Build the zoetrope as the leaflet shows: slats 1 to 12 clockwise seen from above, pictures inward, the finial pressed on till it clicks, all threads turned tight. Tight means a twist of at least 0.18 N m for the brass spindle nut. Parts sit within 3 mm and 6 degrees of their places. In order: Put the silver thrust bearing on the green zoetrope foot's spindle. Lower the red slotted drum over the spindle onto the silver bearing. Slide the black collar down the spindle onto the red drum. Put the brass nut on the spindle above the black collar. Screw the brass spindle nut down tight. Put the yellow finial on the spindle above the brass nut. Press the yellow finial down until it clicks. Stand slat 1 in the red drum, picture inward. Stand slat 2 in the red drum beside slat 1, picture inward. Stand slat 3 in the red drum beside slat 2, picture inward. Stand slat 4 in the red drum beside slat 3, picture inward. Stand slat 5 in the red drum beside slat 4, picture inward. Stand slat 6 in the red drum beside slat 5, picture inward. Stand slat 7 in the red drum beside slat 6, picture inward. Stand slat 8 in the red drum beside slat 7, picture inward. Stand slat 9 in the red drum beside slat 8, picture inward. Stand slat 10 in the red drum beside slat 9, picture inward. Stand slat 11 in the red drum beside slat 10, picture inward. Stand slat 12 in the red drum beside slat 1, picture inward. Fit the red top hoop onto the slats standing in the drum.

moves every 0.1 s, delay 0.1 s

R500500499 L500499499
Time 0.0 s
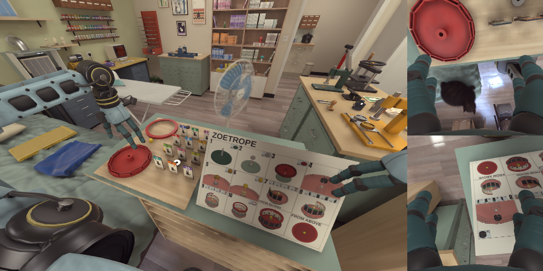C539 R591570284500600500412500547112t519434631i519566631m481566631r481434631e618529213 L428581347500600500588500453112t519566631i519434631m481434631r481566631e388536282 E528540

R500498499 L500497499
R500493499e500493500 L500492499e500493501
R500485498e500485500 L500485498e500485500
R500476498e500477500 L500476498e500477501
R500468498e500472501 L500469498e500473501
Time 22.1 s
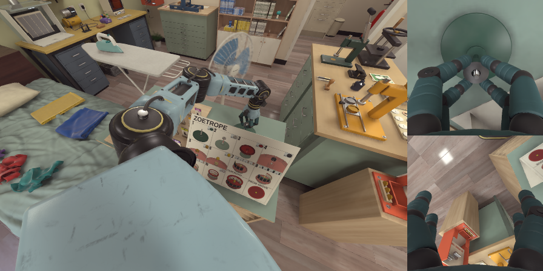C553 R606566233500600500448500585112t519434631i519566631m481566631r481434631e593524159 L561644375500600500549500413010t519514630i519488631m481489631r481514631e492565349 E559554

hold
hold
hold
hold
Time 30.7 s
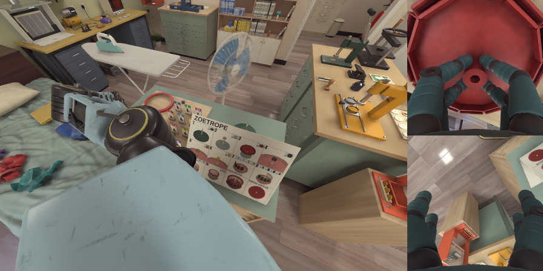C553 R607566233500600500448500585112t519434631i519566631m481566631r481434631e594524159 L392658379500600500599500517007t519513631i519489631m481485631r481513632e416560320 E559554

Lt500493499
L500499499t500496498i500506497m500506498r500494498
Lt500493495i500515493m500514494r500486494
L500497499t500489493i500521489m500521490r500479490
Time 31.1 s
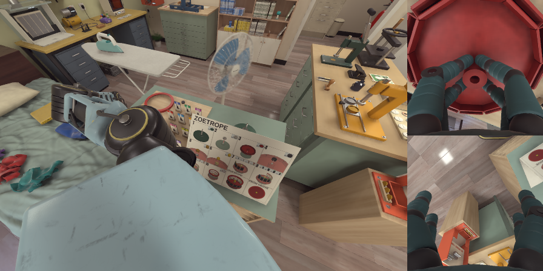C553 R607566233500600500448500585112t519434631i519566631m481566631r481434631e594524159 L392658379500600500599500517000t519507631i519490631m481485631r481513631e416560320 E559554

L500487499t500493496i500515493m500515494r500484493
L502474500t499492496i500516492m500515493r500483492
L511459504501502500500t499494498i500513494m500512495r500487494
L521449508500504500500t499495498r500487494e492466491
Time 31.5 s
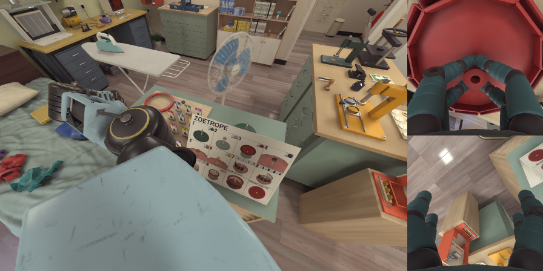C553 R607566233500600500448500585112t519434631i519566631m481566631r481434631e594524159 L393656378500600500599500517000t519504629i519495630m481489630r481510630e415558319 E559554

L532445513500507500500t499493497i500514493m500514494r500485493
L541447518500509499500t499492496i500516491m500516493r500482492
L550455521500511499500t499490495i500518490m500518491r500480490
L557465522500512499500
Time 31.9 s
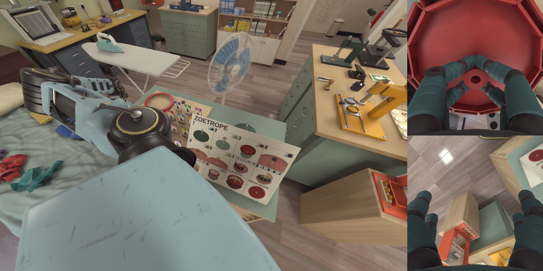C553 R607566233500600500448500585112t519434631i519566631m481566631r481434631e594524159 L402639383499600500600501510000t519504629i519495630m481490630r481510630e414545317 E559554

L563478521500513499500
L567488520500513500500i500518490e512496519
L569495519500514500500e514504523
L569497518500514500500
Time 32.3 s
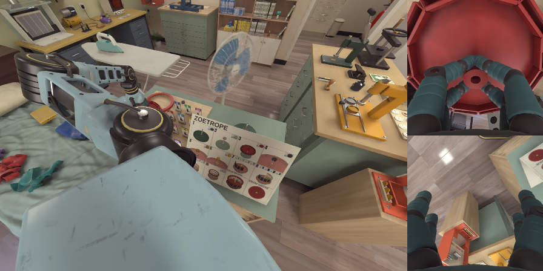C553 R607566233500600500448500585112t519434631i519566631m481566631r481434631e594524159 L418632389500600500600500498000t519503629i519496630m481490630r481509630e416542320 E559554

L569498517500514499500
L570498515500514499500
L571498512500514499500
L571497509500515499500
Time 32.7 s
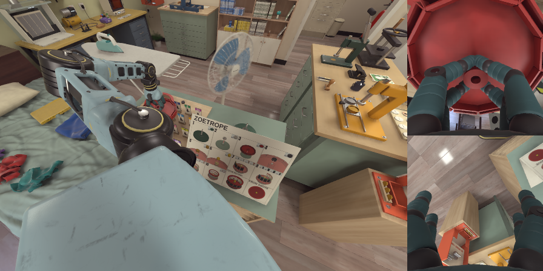C553 R607566233500600500448500585112t519434631i519566631m481566631r481434631e594524159 L442632395500600500598500481000t519503629i519496630m481490630r481509630e423544330 E559554

L571496507501515500500
L572495505501515500500
L572495502501515500500
L572495500500515499500
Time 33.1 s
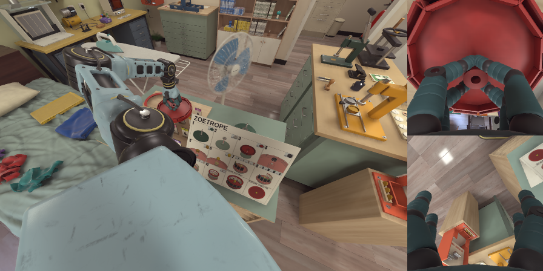C553 R607566233500600500448500585112t519434631i519566631m481566631r481434631e594524159 L461631398499600500595501468000t519503629i519496630m481490630r481509630e428546336 E559554

L571496497500515499500
L571496495500515499500
L571495493500515499500
L571495491501515499500
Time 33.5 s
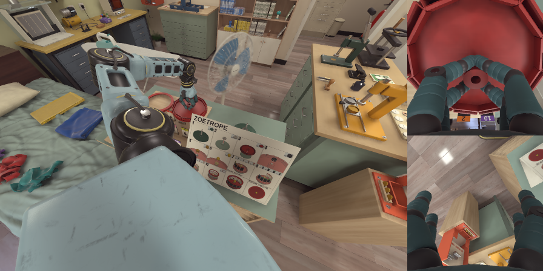C553 R606566233500600500448500585112t519434631i519566631m481566631r481434631e594524158 L483631398500600500588500453000t519503629i519496630m481490630r481509630e437549342 E559554

L571495488501514500500
L571495485501514500500
L570495482500514500500e543510515
L570495480500515499500e544506513
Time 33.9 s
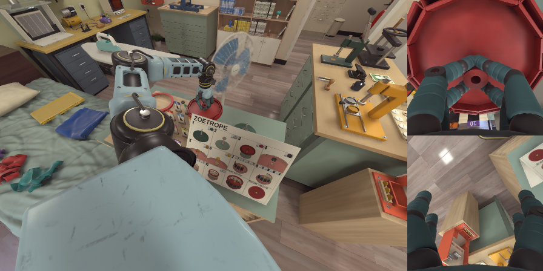C553 R606566233500600500448500585112t519434631i519566631m481566631r481434631e594524158 L505630395500600500580501440000t519503629i519496630m481490630r481509630e448553348 E559554

L569495479500515499500
L568495477500515499500
L567495475500514500500
L566495473500514500500
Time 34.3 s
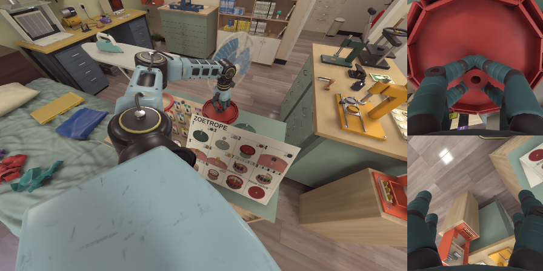C553 R606566233500600500448500585112t519434631i519566631m481566631r481434631e593524158 L526629390500600500570500428000t519503629i519496630m481490630r481509630e462555352 E559554

L566495471501514500500
L564495469501513499500
L559498470501512499500
L550501474500510499500
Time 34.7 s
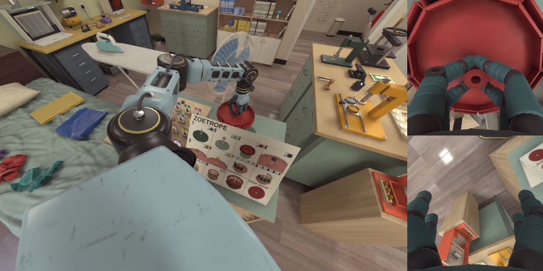C553 R606566233500600500448500585112t519434631i519566631m481566631r481434631e593524158 L547628382499600500558500419000t519503629i519496630m481490630r481509630e477557352 E559554

L536508480500508499500
L522513487
L510512493
L503508497
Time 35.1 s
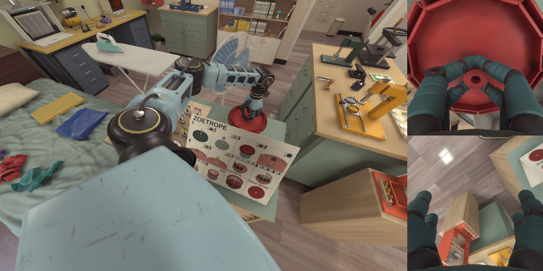C553 R606566233500600500448500585112t519434631i519566631m481566631r481434631e593524159 L560630375500600500550500414000t519503629i519496630m481490630r481509630e488559351 E559554

L500503498
hold
hold
hold
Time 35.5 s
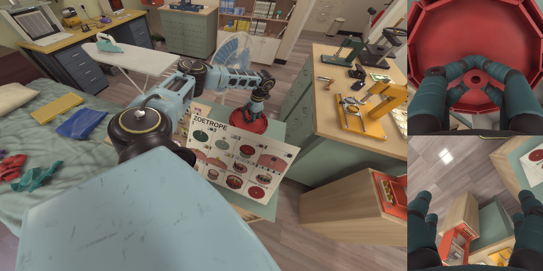C553 R606566233500600500448500585112t519434631i519566631m481566631r481434631e593524158 L561633375500600500550500413000t519503629i519496630m481490630r481509630e490560350 E559554

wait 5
L499499499500500501500
L499501499
L499504499499500501500
L499505499499500501500
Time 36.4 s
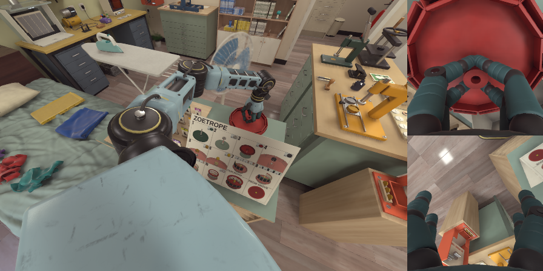C553 R606566233500600500448500585112t519434631i519566631m481566631r481434631e593524158 L561633375499600500550500413000t519503629i519496630m481490630r481509630e490560350 E559554

L499506500499500501500
L499505499
L499506499
L499505499
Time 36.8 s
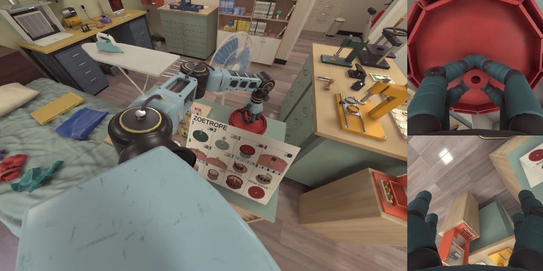C553 R606566233500600500448500585112t519434631i519566631m481566631r481434631e593524158 L561636375499600499550499413000t519503629i519496630m481490630r481509630e491561349 E559554

L499506499
L499505499
L499506499
L499506499
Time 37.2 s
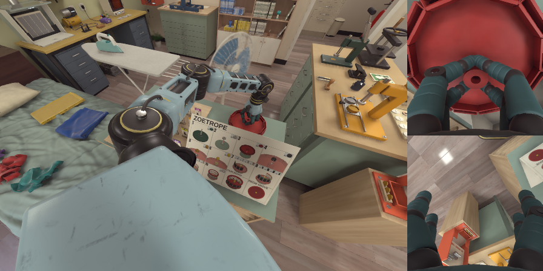C553 R606566233500600500448500585112t519434631i519566631m481566631r481434631e593524158 L561638375498600499550500413000t519503629i519496630m481490630r481509630e492562349 E559554

L499506499
L499505499
L499505499
L499505498
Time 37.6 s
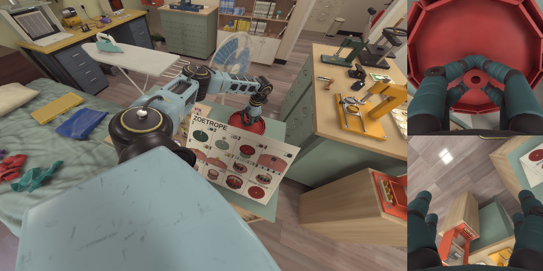C553 R606566233500600500448500585112t519434631i519566631m481566631r481434631e593524158 L561640375498600499550500413000t519503629i519496630m481490630r481509630e492563349 E559554

L499505498
L499505498
L499498499
hold
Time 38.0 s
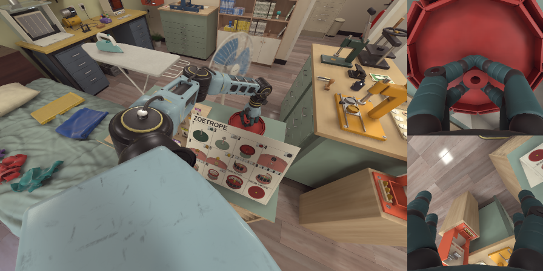C553 R606566233500600500448500585112t519434631i519566631m481566631r481434631e593524159 L561641375499600499550500413000t519503629i519496630m481491630r481509630e493564349 E559554

hold
L499498499
hold
hold
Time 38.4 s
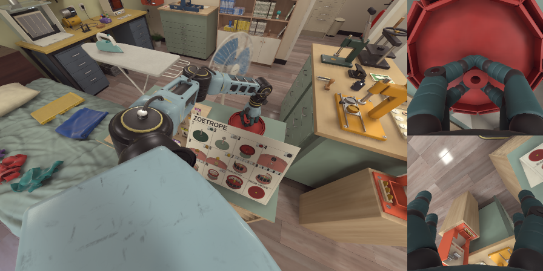C553 R606566233500600500448500585112t519434631i519566631m481566631r481434631e593524158 L561641375498600499550500413000t519503629i519496630m481491630r481509630e493564349 E559554

hold
L499497499
L499496499
L498496498
L498497498
L498500498
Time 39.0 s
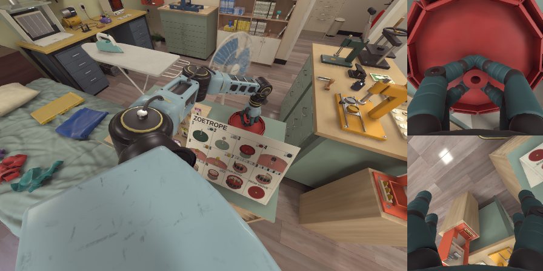C553 R606566233500600500448500585112t519434631i519566631m481566631r481434631e593524158 L560641375499600499550500413000t519503629i519496630m481491630r481509630e492564349 E559554

L498502498
L499503498
L499503499
L499505499
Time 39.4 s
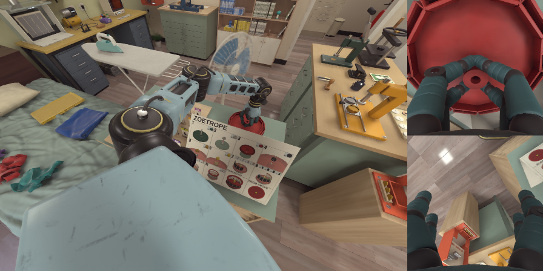C553 R606566233500600500448500585112t519434631i519566631m481566631r481434631e593524159 L560641375499600499550500413000t519503629i519496630m481491630r481509630e492564349 E559554

L499498499
hold
hold
hold
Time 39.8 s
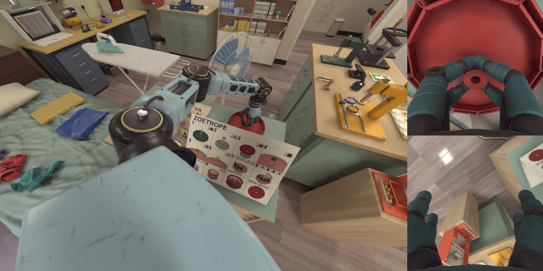C553 R606566233500600500448500585112t519434631i519566631m481566631r481434631e593524159 L560641375499600499550500413000t519503629i519496630m481491629r481509630e492564349 E559554

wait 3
L499497499
L500496499
L501496499
L502498499
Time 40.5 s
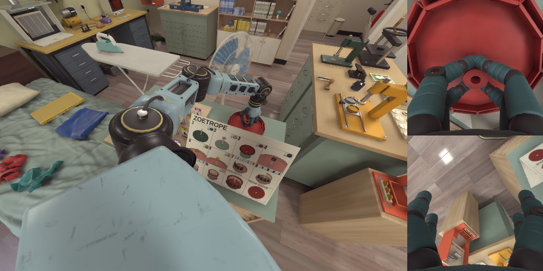C553 R606566233500600500448500585112t519434631i519566631m481566631r481434631e593524158 L560641375498600499550500413000t519503629i519496630m481491629r481509630e492564349 E559554

L501500499
L501502499
L500503499
L499504499
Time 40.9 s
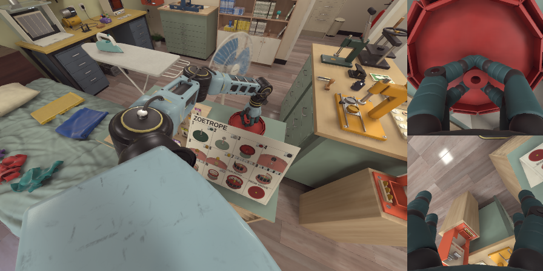C553 R606566233500600500448500585112t519434631i519566631m481566631r481434631e593524158 L561641375498600499550500413000t519503629i519496630m481491629r481509630e493564348 E559554

L499504499
L499503499
hold
hold
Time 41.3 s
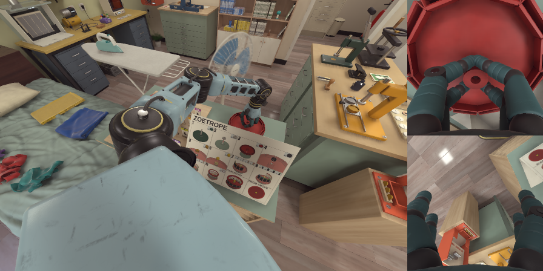C553 R606566233500600500448500585112t519434631i519566631m481566631r481434631e593524158 L561643375499600499550500413000t519503629i519496630m481491629r481509630e494565348 E559554

hold
hold
L499506499
L499514499
L499518499
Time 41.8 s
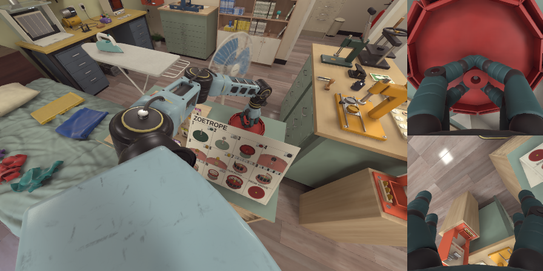C553 R606566233500600500448500585112t519434631i519566631m481566631r481434631e593524158 L561644375499600499550500413000t519503629i519496630m481491629r481509630e494565348 E559554

L499517499
L499511499
hold
L499502499
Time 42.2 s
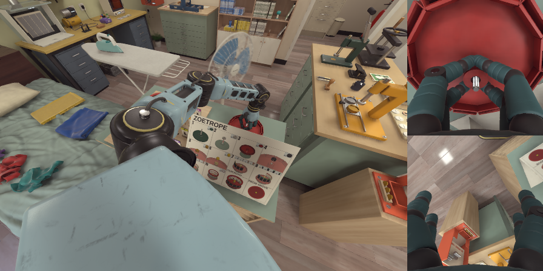C553 R606566233500600500448500585112t519434631i519566631m481566631r481434631e593524159 L561649375498600499550500413000t519503629i519496630m481491629r481509630e496568347 E559554

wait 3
L499499499t499492496m500516492
Lt499498498i500510494m500510495r500488494
Lt499510502i500494500m500497500r500502499
Lt499517502i500484501m500488501r500511500
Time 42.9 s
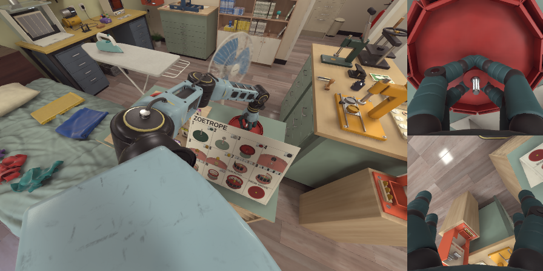C553 R606566233500600500448500585112t519434631i519566631m481566631r481434631e593524159 L561650375499600499550500413000t519504629i519495630m481490630r481510630e496568347 E559554

Lt499518503i500482502m500487502r500513501
Lt499515501i500482501m500487502r500513501
Lt500505501i500492501m500494501r500507501
Li500498500m500499500r500502500
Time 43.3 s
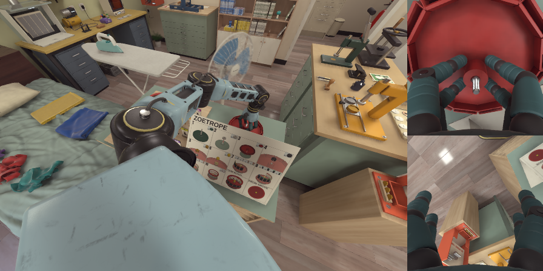C553 R606566233500600500448500585112t519434631i519566631m481566631r481434631e593524159 L561650375499600499550500413027t518522631i519479631m481479631r481521631e496568347 E559554

L499499499t500498500r500499500
Li500502500
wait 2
L499488499
L499475499
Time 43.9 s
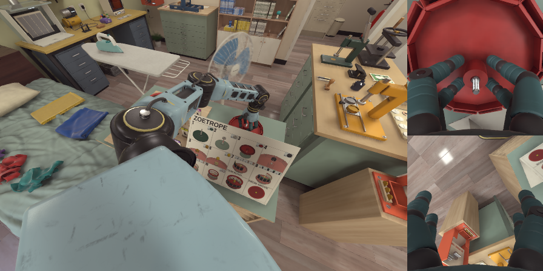C553 R606566233500600500448500585112t519434631i519566631m481566631r481434631e593524159 L561650375499600499550500413028t518523631i519478631m481478631r481522631e496568347 E559554

L499458499
L496447500t500502500i500497500m500497500r500503500
L488448500500497500500
L477455502500494500500t500502500m500498500
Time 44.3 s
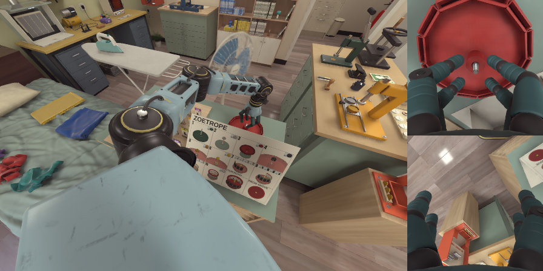C553 R606566233500600500448500585112t519434631i519566631m481566631r481434631e593524159 L561638375499600499550500413030t518523631i519477631m481476631r481523631e492564349 E559554

L460468504500489500500r500501500
L444479507499485500500
L432486508499482501500
L425489509499480501500
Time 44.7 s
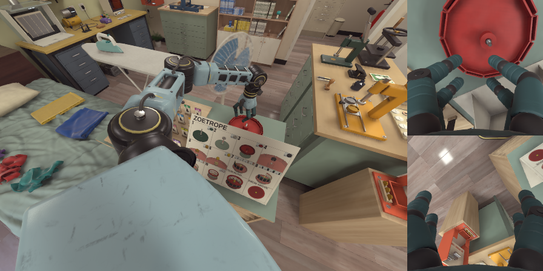C553 R606566233500600500448500585112t519434631i519566631m481566631r481434631e593524159 L549628377500600499559500419033t518525631i519475631m481475631r481525631e480558352 E559554

L422490509499479501500
L421491509499478500500
L421491509500478500500
L421491509500478501500
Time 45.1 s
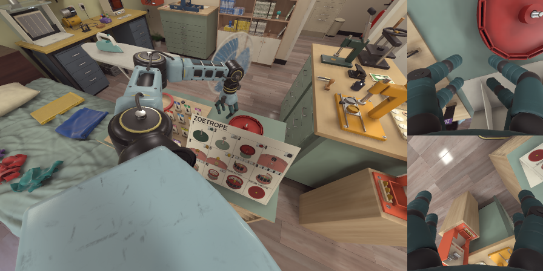C553 R606566233500600500448500585112t519434631i519566631m481566631r481434631e593524159 L526625380500600499575499434033t518525631i519475631m481475631r481525631e460555351 E559554

L421491509500478501500
L421490509499478501500
L422490509499479501500
L422490509500479501500e454489470
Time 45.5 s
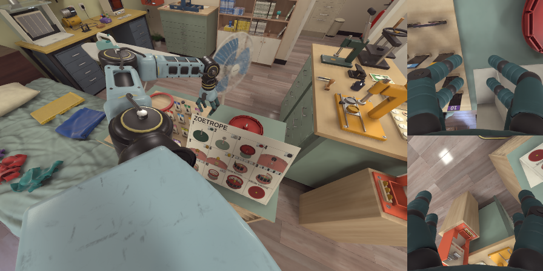C553 R606566233500600500448500585112t519434631i519566631m481566631r481434631e594524159 L503623383500600499588499453033t518525631i519475631m481475631r481525631e441550345 E559554

L422491509500479501500
L422491509500478500500
L422491509500478500500
L423490509500478500500
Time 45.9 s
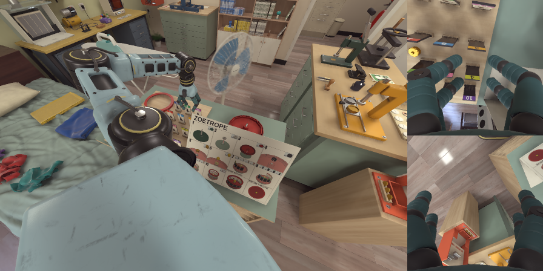C553 R606566233500600500448500585112t519434631i519566631m481566631r481434631e594524159 L479620386500600499597499474033t518525631i519475631m481475631r481525631e428547335 E559554

L422490509500479501500
L422491508500479501500e479495473
L422491509500479501500e482498475
L423491508500479501500
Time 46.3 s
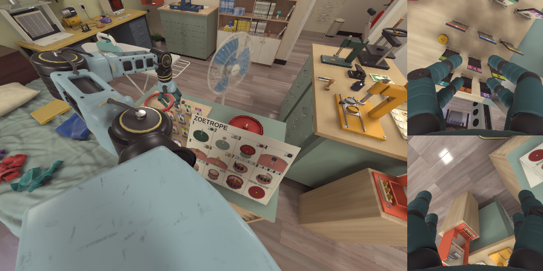C553 R607566233500600500448500585112t519434631i519566631m481566631r481434631e594524159 L456617390501600499600499497033t518525631i519475631m481475631r481525631e419544326 E559554

L423490509501479501500
L423490508501479501500
L423490509501479501500
L423490508501479501500
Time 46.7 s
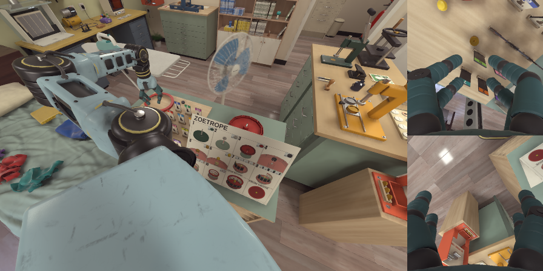C553 R607566233500600500448500585112t519434631i519566631m481566631r481434631e594524159 L429614393501600500598499522033t518525631i519475631m481475631r481525631e415543320 E559554

L424491508500479501500e501506502
L427491508500480501500
L439492507501483501500
L453494504501487501500
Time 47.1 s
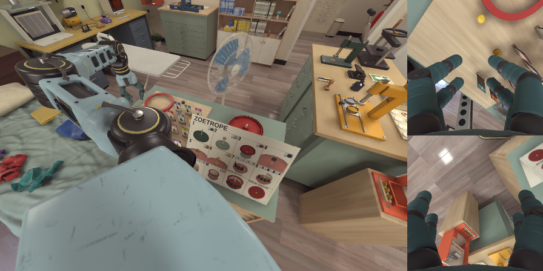C553 R607566233500600500448500585112t519434631i519566631m481566631r481434631e594524159 L407612396501600499591499542033t518525631i519475631m481475631r481525631e416545321 E559554

L472496502501492501500
hold
L495498500
hold
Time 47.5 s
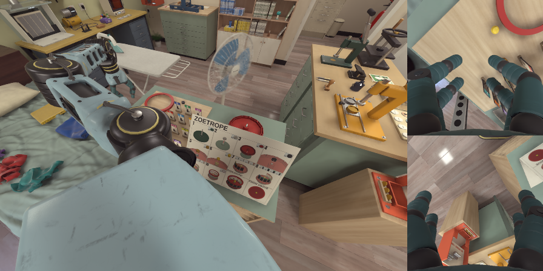C553 R607566233500600500448500585112t519434631i519566631m481566631r481434631e594524159 L400612397501600500588499548033t518525631i519475631m481475631r481525631e417546323 E559554

hold
hold
hold
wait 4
B499501497
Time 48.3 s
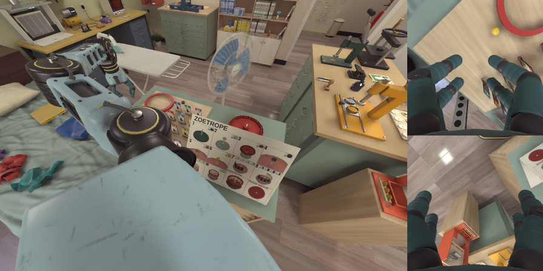C553 R607566233500600500448500585112t519434631i519566631m481566631r481434631e594524159 L400612397500600500588500548033t518525631i519475631m481475631r481525631e417546323 E559554

B494505487
B487512473
B481519459
L496501499 B476524448
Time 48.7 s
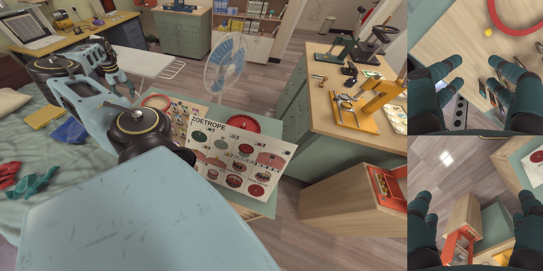C553 R606567233499600500448500585112t519434631i519566631m481566631r481434631e595524160 L399611397500600500588500548033t518525631i519475631m481475631r481525631e415546322 E559554

B472528438
B468532429
B466535424
B466536422
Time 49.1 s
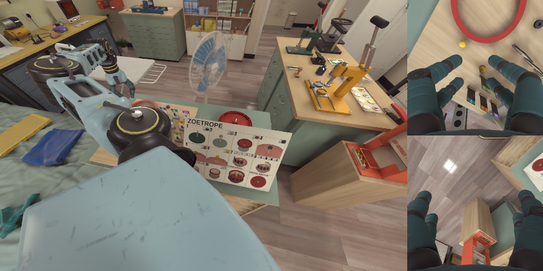C553 R607566233500600500448500585112t519434631i519566631m481566631r481434631e594524159 L400611397500600500588500548033t518525631i519475631m481475631r481525631e417546324 E559554

B467535424
B468533428
B471530434
B475526443
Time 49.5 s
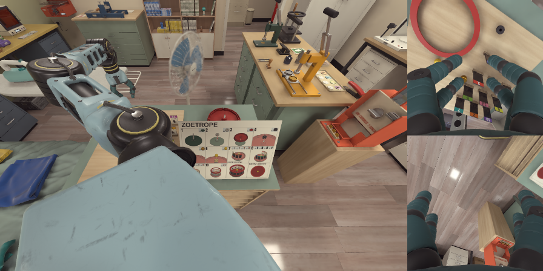C553 R607566233500600500448500585112t519434631i519566631m481566631r481434631e598524161 L400612397500600500588500548033t518525631i519475631m481475631r481525631e418546321 E559554

B479520455
B485514468
B492507482
hold
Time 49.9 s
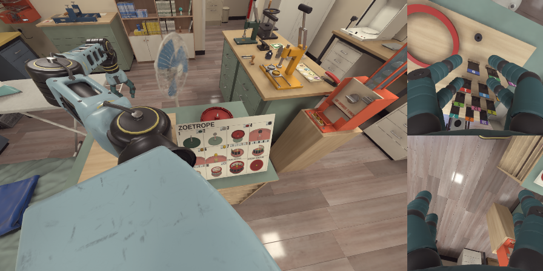C553 R607566233500600500448500585112t519434631i519566631m481566631r481434631e596524159 L400612397500600500588500548033t518525631i519475631m481475631r481525631e418546322 E559554

hold
hold
hold
hold
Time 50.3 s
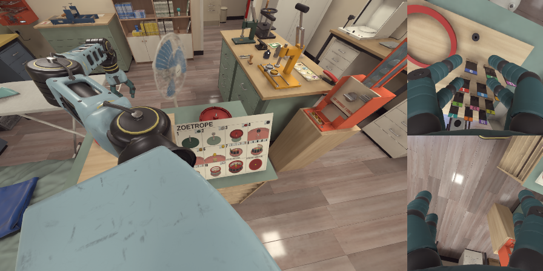C553 R607566233500600500448500585112t519434631i519566631m481566631r481434631e593524159 L400611397500600500588500548033t518525631i519475631m481475631r481525631e416546323 E559554

hold
hold
hold
hold
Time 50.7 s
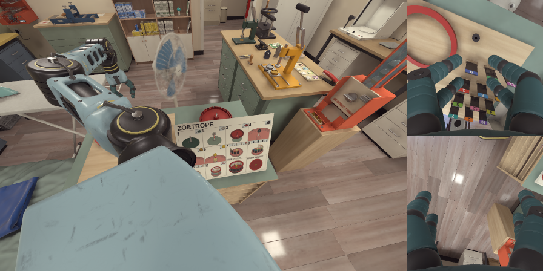C553 R607566233500600500448500585112t519434631i519566631m481566631r481434631e594524159 L400612397500600500588500548033t518525631i519475631m481475631r481525631e417546323 E559554

hold
hold
hold
R499504498e500504500 L500504499e500505500
R500512498e500512500 L500511498e500512500
